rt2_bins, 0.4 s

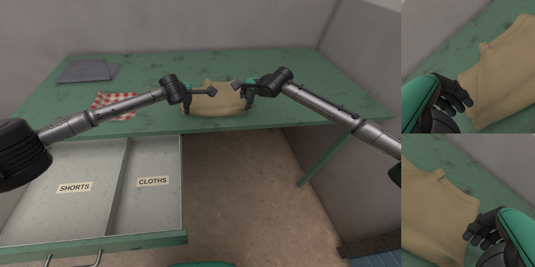R 666 -207 889, 19 3 -98, 98 0 19, 46, tips 15 16 125, 21 77 126, 4 77 125, -13 78 122, -27 80 110. L 658 15 882, 21 -5 -98, -97 7 -21, 46, tips 15 -16 124, 21 -77 125, 4 -77 125, -12 -78 122, -28 -80 109. Base. Head -3 42. Camera 130 -4 1312, 67 -4 -75, -5 -100 1

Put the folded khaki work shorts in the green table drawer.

0 144 128 108 130 136 130 133 128 128 128 128 128 128 128 128 128 128 128 128 128 128 128 152 123 112 127 141 125 133 128 128 128 128 128 128 128 128 128 128 128 128 128 128 128 128 128 128 128 128
